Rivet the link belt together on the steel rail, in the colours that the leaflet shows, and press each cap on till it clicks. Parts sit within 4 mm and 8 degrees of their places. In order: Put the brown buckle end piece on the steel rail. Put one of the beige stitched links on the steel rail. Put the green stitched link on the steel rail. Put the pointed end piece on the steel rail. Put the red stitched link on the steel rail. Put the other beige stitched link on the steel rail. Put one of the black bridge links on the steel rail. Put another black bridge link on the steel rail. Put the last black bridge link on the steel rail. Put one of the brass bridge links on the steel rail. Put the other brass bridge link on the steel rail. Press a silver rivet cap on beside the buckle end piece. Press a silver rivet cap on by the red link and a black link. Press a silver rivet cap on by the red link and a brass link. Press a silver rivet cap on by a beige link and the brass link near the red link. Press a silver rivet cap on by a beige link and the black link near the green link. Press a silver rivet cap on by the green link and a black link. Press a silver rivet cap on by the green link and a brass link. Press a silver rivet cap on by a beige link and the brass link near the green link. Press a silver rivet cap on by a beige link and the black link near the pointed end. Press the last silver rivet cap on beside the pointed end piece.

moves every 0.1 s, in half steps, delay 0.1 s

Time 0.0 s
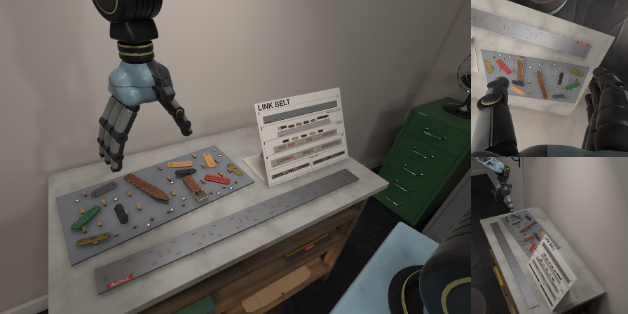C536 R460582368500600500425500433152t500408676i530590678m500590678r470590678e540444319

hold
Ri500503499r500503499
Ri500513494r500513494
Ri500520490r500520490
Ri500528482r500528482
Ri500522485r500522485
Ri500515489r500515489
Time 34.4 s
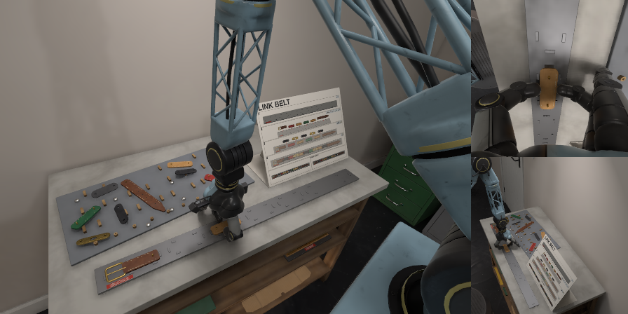C536 R502657371497600506451493587029t500472658i530596677m500524660r470601674e516473350

Rt500498500i500517489r500514491
Rr500512492
Ri500514490
Ri500516487r500505496
Ri500511491r500505496
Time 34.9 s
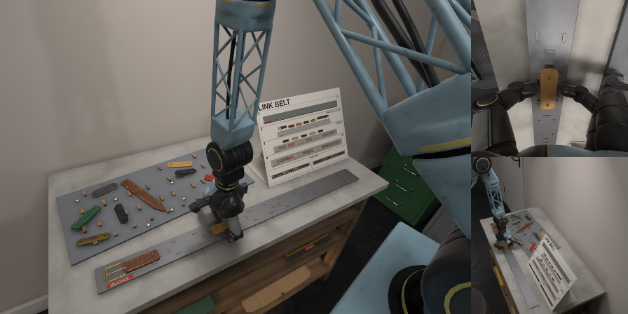C536 R502657371497600506451493587036t500469657i530611668m500528660r470617663e515473350

Ri500508494r500505495
Rr500505496
Ri500505496
R500498500i500505496m500501500r500505496
R497484499t500499501i500505496
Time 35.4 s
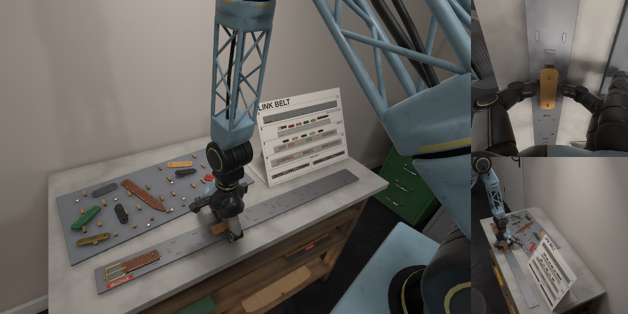C536 R502657371497600506451493587036t500469657i530619662m500528660r470622660e516473350

R492464498500502500500i500505496r500502498
R473452498502520499500t500499500
R451454501502540499500
R429464500502556499500
R419472500502562499500i500502498e446494430
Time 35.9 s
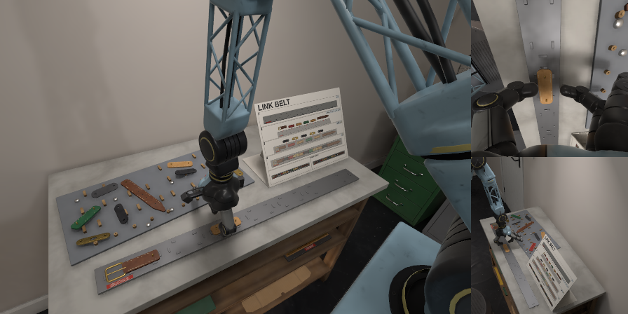C536 R495648371499600507468493594037t500468658i530623659m500529660r470624657e512467337

R412476499503562498500e446504437
R410482500503562498500e442510440
R406486501503562498500i500503497e432520434
R403490500503562498500e426528429
R400490500503564498500e424534430
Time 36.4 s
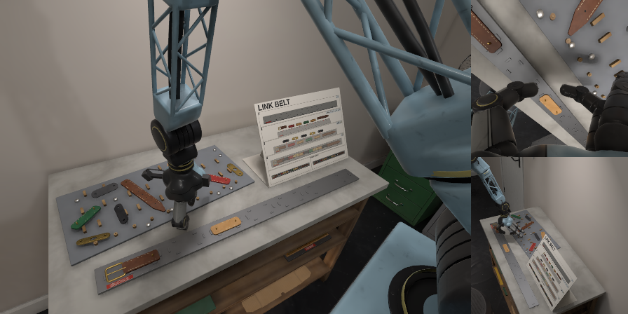C536 R472642372505600508524491597038t500468658i530623659m500529660r470624657e496470321

R397494499503566498500e425542431
R396496500503566498500e427550438
R394498501502566496500e431558444
R394498501502566496500e435564454
R396502500502566496500e439570463
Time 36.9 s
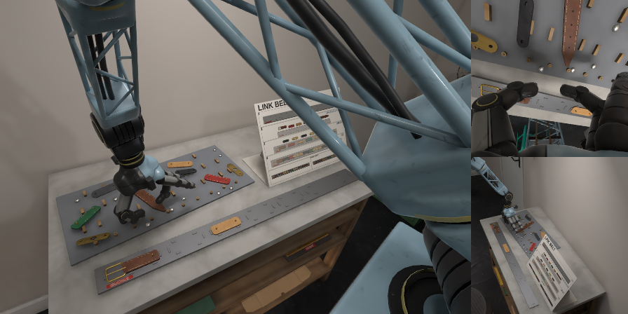C536 R446641372512599505574488566038t500468658i530623659m500529660r470624657e478484306

R396506500502568496500
R397508502501568497500
R398512504501568497500
R400516502499566498500
R406520501499564498500
